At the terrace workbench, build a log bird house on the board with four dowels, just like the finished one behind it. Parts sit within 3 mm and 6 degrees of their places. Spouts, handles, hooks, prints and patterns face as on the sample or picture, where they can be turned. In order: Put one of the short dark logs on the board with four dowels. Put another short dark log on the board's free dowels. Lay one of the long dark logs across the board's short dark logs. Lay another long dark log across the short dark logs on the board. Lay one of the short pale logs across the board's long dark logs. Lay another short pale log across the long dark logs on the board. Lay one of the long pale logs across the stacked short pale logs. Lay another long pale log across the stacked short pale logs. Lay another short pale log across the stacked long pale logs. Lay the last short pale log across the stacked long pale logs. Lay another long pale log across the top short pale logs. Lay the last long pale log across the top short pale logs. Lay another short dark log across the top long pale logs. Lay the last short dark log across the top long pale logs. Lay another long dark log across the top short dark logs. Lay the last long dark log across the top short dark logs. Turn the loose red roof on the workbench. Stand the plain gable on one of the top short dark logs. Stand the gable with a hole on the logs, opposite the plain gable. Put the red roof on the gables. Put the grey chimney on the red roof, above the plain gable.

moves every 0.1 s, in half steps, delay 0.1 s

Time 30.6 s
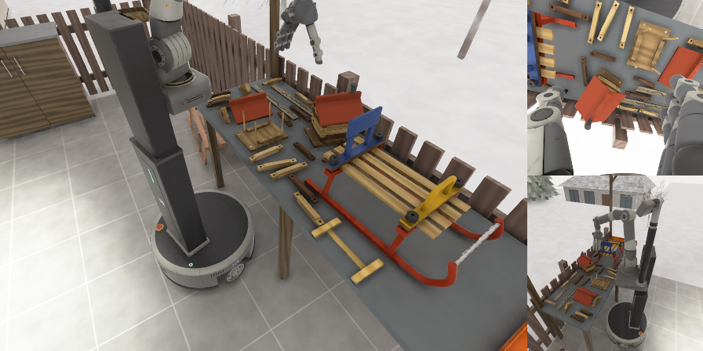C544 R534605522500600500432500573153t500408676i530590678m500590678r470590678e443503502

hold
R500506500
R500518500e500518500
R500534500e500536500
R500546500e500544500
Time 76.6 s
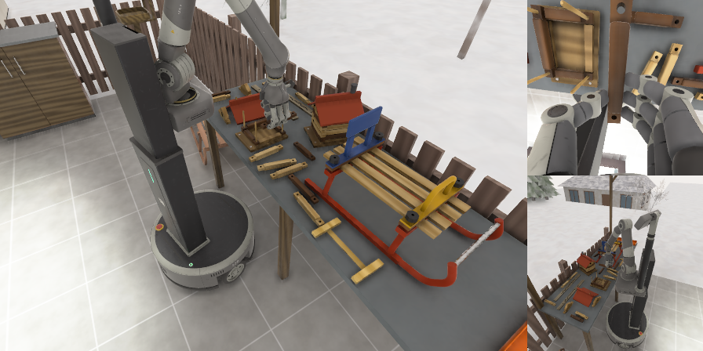C544 R506670510495600507555508417018t500480675i530520678m500520678r470520678e449524501

R464498582500506500500
R474498567500504500500
R483500546
R492500527
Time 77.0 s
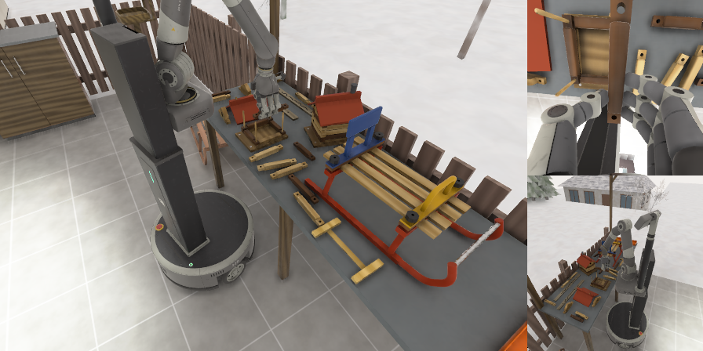C544 R499669527495600506552507415018t500480675i530520678m500520678r470520678e444522508

R496500512
hold
hold
Rt500523490i500484495
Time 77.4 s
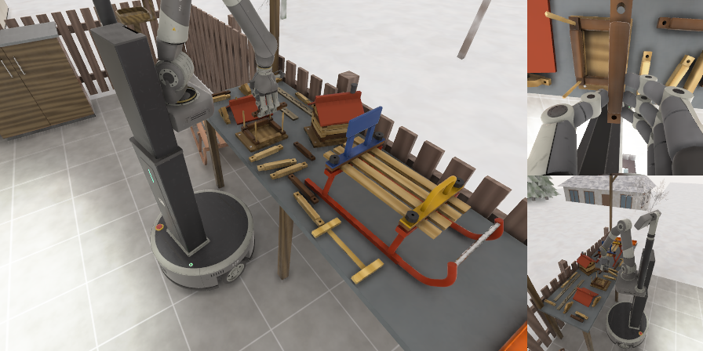C544 R498669529495600506552508415018t500480675i530520678m500520678r470520678e444522509

hold
R502506502
R504516503500502498500e517504492
R504528503e527508492
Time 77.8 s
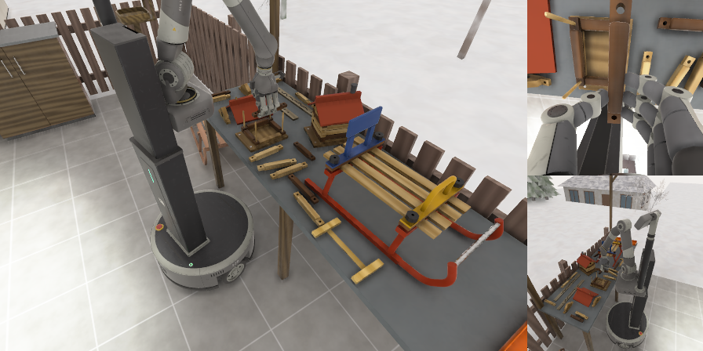C544 R498670529495600506552508415018t500479675i530520678m500520678r470520678e445522509

R500538500500500498500e535512495
R500538500e537514497
R500538500
R500548500
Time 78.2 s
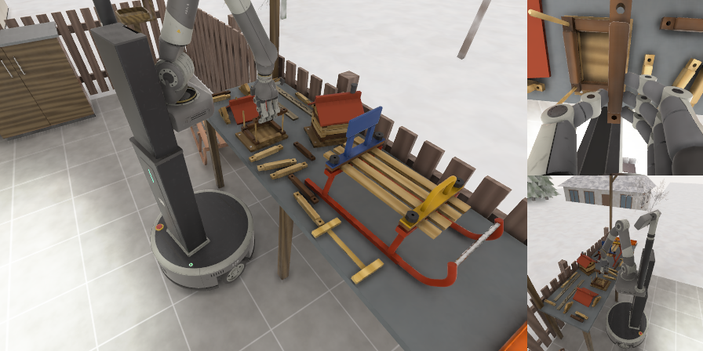C544 R499678530496600507551508415017t500479675i530520678m500520677r470520678e452525507

R498572500t500525488i500487495m500487495r500486495
R498594502
R500594500i500490496m500490497
R500570498t500507498i500497500m500493499r500497500
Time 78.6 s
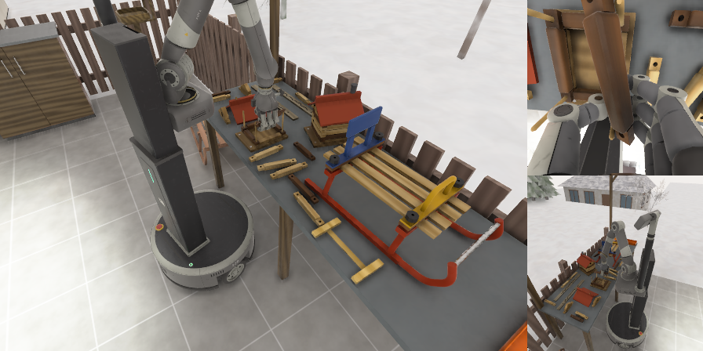C544 R499693530496600507551508415000t500495668i530508673m500513674r470507673e465531508

R498552498t500503500i500501502m500495500r500501502
R502534498t500486507i500511505m500504503r500511505
R502520498
R500508500
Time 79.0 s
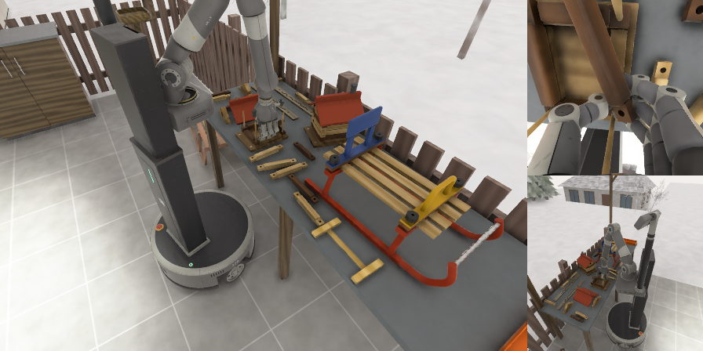C544 R499704529496600507551508415001t500490672i530512676m500514677r470511676e477539511

Ri500503501
Rr500501501
R500500500
hold
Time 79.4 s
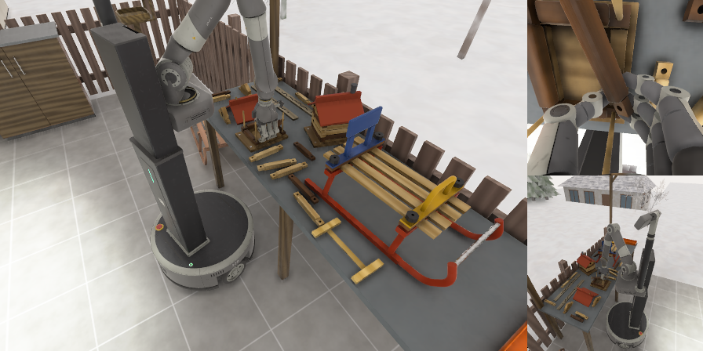C544 R499704529496600507551507415012t500482675i530517678m500517678r470517678e478540511

R500500500502500502500
R502500500503500506500
R502500500507500511500
R502500502510500516500
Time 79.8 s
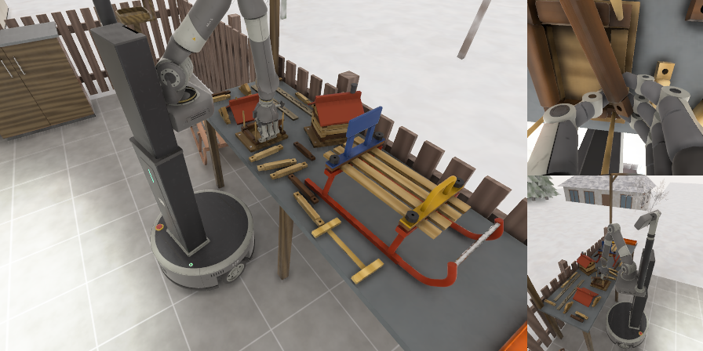C544 R499704529493599508551511415012t500482675i530517678m500517678r470517678e479541509

R504498503513502520500
R506498503515502520500
R504500503514502518500
R502500502512500516500
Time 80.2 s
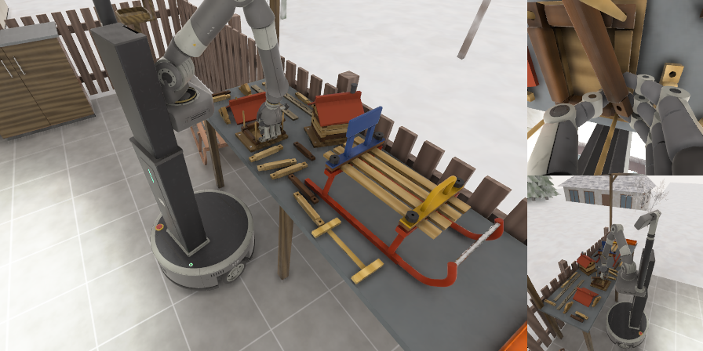C544 R500704530480596518548526416012t500482675i530517678m500517678r470517678e483545497

R502500502509500511500
R502500500505500507500
hold
hold
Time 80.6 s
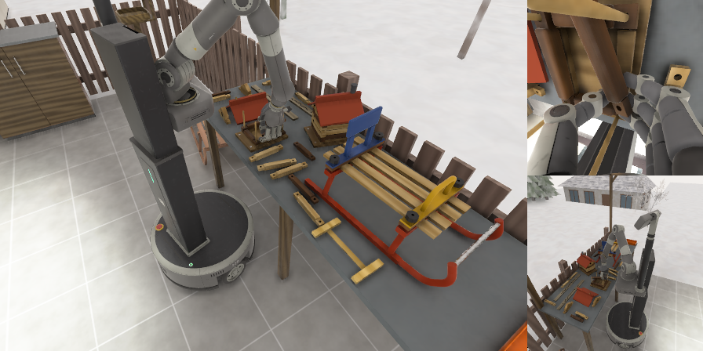C544 R500704530472593523546534418012t500482675i530517678m500517678r470517678e486549490

Rt500498500i500501500m500501500r500501500
Rt500490500i500510500m500509500r500510500
Rt500483500i500517500m500517500r500517500
Ri500515500m500515500
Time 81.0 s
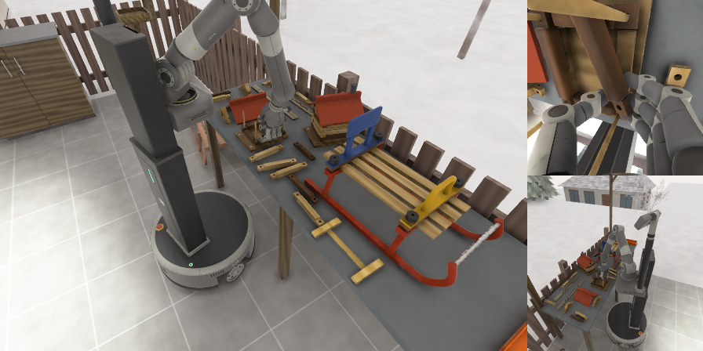C544 R500704531472593523546534418021t500477676i530521678m500521678r470521678e486549490

Ri500511500
Ri500504500
hold
hold
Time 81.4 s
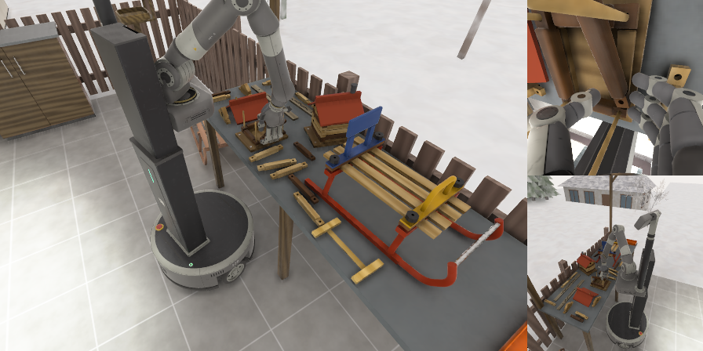C544 R500704531473593523546534418046t500465676i530534678m500534678r470534678e486549490

Rm500499500r500499500
R502498500498498498500t500502500i500499500r500498500
R506498501497496494500t500510498i500495499m500494499r500494499
R510498503496492487500t500501500i500499500m500499500r500498500
R513496508493488481500t500511498i500494499m500493499r500493499
R514498514491484477500t500499501i500499500m500499500r500499500
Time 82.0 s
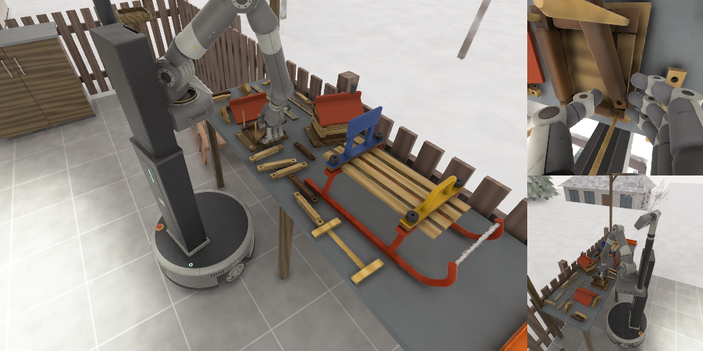C544 R501704531477595520550530419038t500469675i530531677m500530678r470530678e485548493

R513500520490482472500t500505499i500497499m500497499r500497499
R511502522490480470500t500496502i500500501m500501501r500502501
R511500524492480469500t500497501
R509500521494484473500i500501501r500502501
